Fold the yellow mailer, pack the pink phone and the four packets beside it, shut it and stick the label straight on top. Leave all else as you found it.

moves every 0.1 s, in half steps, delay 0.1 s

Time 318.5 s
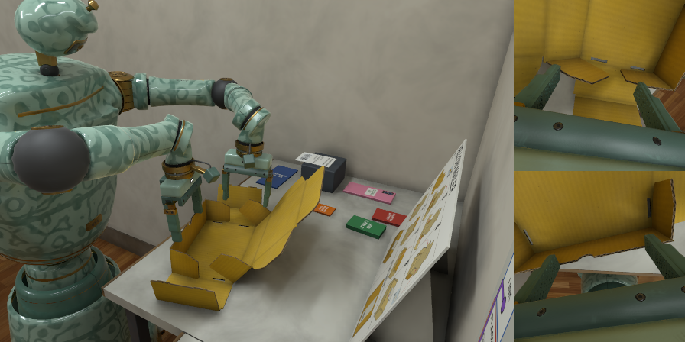C525 R460621430507600499477500403110e430551365 L492620456494600494403495522095e477568529

L458504508
R500524500500500500500 L463508508
L467512507
L470514506502502506481
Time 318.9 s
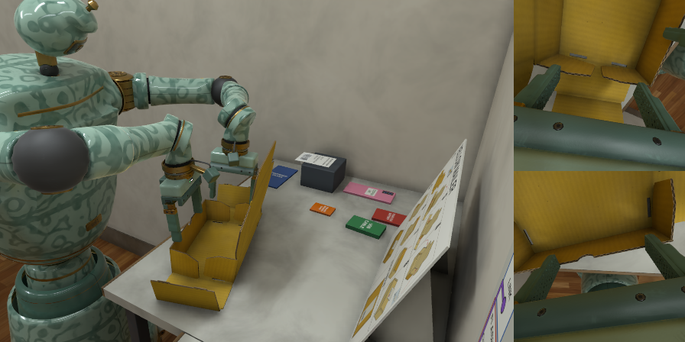C525 R460621430507600499477500403110e430551365 L484621458494600494403495522094e476568532

L484514501503502508500
L497516499504500511461
L507518496503500514500
L511520496502502512460
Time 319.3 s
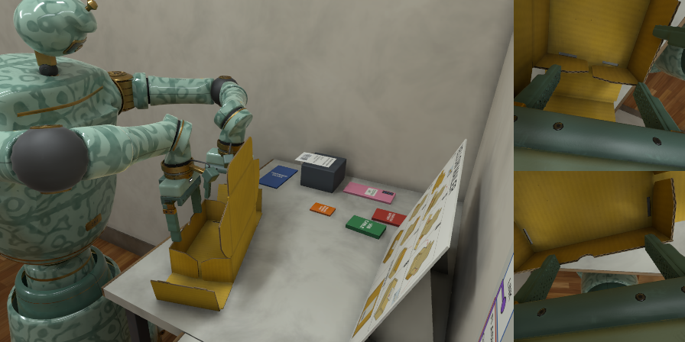C525 R460621430507600498477500403110e430551365 L481621458490599495403491522093e476568532

L510526499501502504460
L494526502501500497500
L492522503501500497500
hold
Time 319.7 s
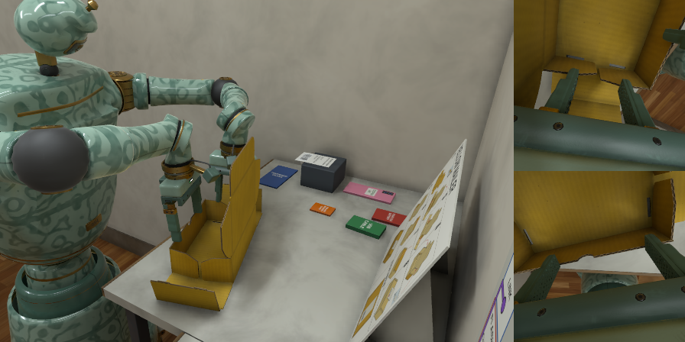C525 R460621430507600498477500403110e430551365 L484622458494600494403496522052e476569532

hold
R502514499 L494520502503500509508
R502502499 L496522501
R504486499
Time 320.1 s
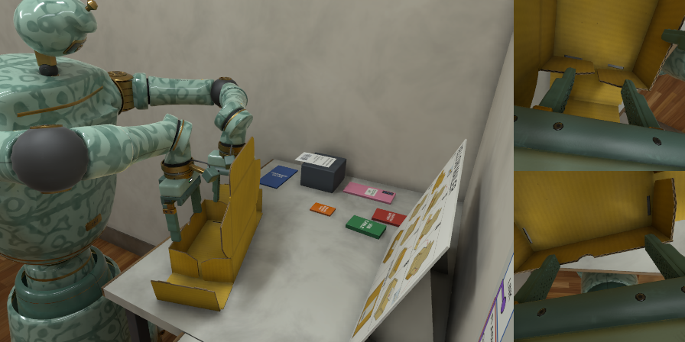C525 R460621430507600498477500403110e430551365 L483622458494600494403495522060e476569532

R506468494503500501495 L501524502
R514468466510498503500
R524480435516498503495
R530486420518498504500
